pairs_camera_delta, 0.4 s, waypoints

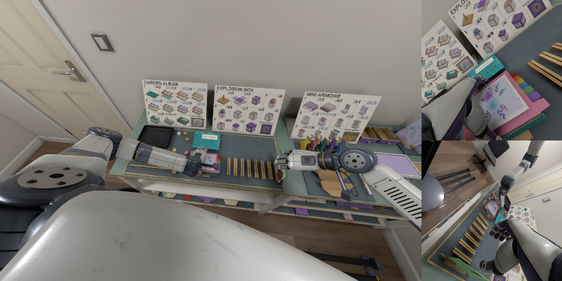R 325 110 593, 6 25 97, -99 -8 8, 60, tips 15 9 125, 21 84 125, 4 84 125, -12 85 122, -27 87 109. L -44 128 812, 5 54 84, -13 83 -53, 96, tips 13 28 114, 21 -122 114, 4 -121 116, -13 -122 112, -28 -115 94. Base. Head 21 55. Camera 771, 0 -58 -82

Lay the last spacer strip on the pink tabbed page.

R: grip=-1 thumb thumb_x=+0 thumb_y=+0 thumb_z=+0 index index_x=+0 index_y=+0 index_z=+0 middle middle_x=+0 middle_y=+0 middle_z=+0 ring ring_x=+0 ring_y=+0 ring_z=+0 little little_x=+0 little_y=+0 little_z=+0 | L: position x=-13 y=-21 z=-30 rotation rx=+0.0 ry=-1.8 rz=+0.0 thumb thumb_x=+2 thumb_y=+0 thumb_z=+0 index index_x=+0 index_y=+0 index_z=+0 middle middle_x=+0 middle_y=+0 middle_z=+0 ring ring_x=+0 ring_y=+0 ring_z=+0 little little_x=+0 little_y=-3 little_z=-3 | head pan=-0.1 tilt=+0.0
